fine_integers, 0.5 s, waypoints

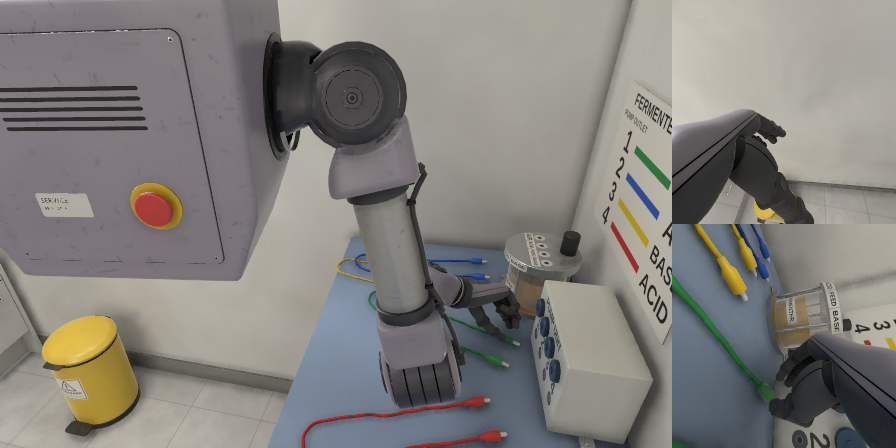R 308 -519 35, -33 -58 -75, 76 -63 16, 25, tips 15 27 124, 22 67 126, 5 67 125, -11 40 66, -27 38 60. L 569 237 288, 7 -3 -100, -92 -38 -5, 96, tips 15 12 123, 26 -105 124, 5 -106 125, -16 -106 122, -40 -102 103. Base. Camera -419 -249 713, 86 10 -50, 9 -100 -4
30831,-51904,3532,23765,10262,-7844,2479,1524,2678,12450,2219,6650,12587,500,6664,12546,-1128,3987,6629,-2704,3760,5955,56935,23654,28781,-25959,17385,-1181,9600,1502,1196,12309,2592,-10541,12444,500,-10618,12530,-1612,-10634,12168,-3972,-10202,10319,0,0,0

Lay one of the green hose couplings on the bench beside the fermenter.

30845,-51901,1644,23182,10080,-8483,1856,1524,3128,12450,2169,6100,12587,500,6314,12546,-1129,3986,6584,-2705,3760,5990,56900,23633,28760,-25965,17394,-1177,9600,1500,1195,12310,2592,-10540,12445,500,-10616,12531,-1612,-10633,12168,-3972,-10201,10319,-9,-13,0
